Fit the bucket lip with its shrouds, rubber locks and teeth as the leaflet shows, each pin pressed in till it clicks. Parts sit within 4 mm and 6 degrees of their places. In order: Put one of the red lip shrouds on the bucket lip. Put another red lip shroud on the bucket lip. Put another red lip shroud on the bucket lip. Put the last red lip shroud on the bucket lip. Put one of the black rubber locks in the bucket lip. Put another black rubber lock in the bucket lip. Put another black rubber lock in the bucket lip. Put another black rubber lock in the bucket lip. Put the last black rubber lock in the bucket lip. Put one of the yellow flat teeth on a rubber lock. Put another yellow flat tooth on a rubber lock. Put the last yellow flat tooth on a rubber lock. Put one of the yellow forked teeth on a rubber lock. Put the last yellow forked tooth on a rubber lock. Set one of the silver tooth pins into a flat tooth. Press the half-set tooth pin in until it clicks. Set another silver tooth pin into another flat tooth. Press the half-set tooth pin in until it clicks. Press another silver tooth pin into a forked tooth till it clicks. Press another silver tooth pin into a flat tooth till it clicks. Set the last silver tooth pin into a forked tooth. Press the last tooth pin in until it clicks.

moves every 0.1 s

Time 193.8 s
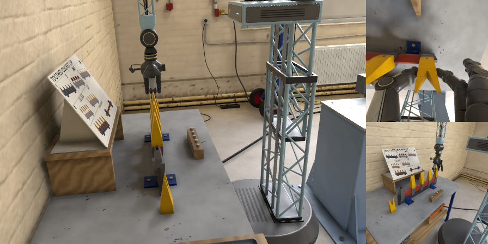C522 R455612624500600502490498600035t500470675i530595676m500528678r470596676e466428620

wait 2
R500501500t500520493m500468487r500499500
Rt500507498m500489497
R500501500t500499500m500500501r500501500
R500502500m500501500r500501500
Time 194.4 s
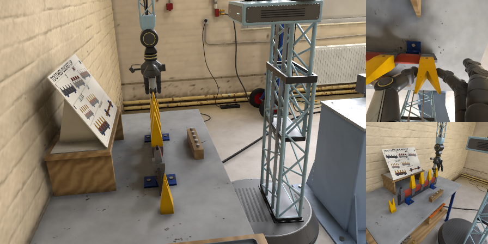C522 R455612624500600502490498600038t500468675i530595676m500530678r470596676e465428621

R500503500t500499500
Rt500499500m500500499
Rt500497500m500502500
R500497500t500493500i500510495m500507500r500509495
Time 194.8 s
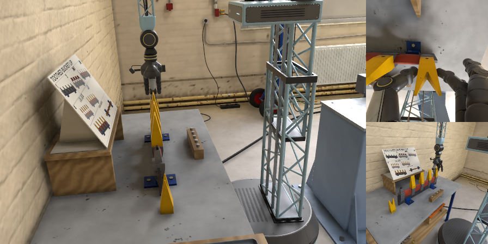C522 R455613624500600502490498600042t500466675i530595676m500532678r470596676e465429620

R500489500t500492500i500517491m500508500r500516491
R500480500t500495500i500519489m500505500r500520487
R500469500i500515490r500516489
R501462499500498500500i500511492r500513490
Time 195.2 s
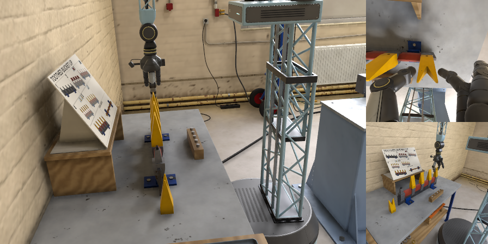C522 R454604624499600502490498600054t500460675i530616664m500538678r470617663e469422621

R502457496500493500500i500509493
R505458490500488500500i500506494r500505496
R508469483500484501500i500504496
R512483476500481501500r500501499
